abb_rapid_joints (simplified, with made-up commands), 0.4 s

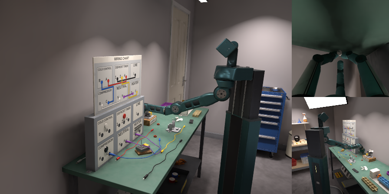R joints 47 58 33 14 -49 -118, 644 -408 870, 73 30 -61, -5 92 40, 14, tips 0 -14 154, 9 5 152, -19 11 152. Torso joints 588. Base. Camera 1097 1208 1504, -35 -91 -21, -93 35 3
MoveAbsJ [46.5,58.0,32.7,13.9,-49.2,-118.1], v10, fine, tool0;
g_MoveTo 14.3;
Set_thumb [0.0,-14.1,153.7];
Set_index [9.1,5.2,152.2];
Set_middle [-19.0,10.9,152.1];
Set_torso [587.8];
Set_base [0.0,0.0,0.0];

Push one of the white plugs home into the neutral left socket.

MoveAbsJ [46.5,54.2,47.1,-1.1,-63.5,-110.1], v150, fine, tool0;
g_MoveTo 0.4;
Set_thumb [0.0,-4.3,149.3];
Set_index [-1.4,-0.5,146.1];
Set_middle [-19.1,10.9,152.1];
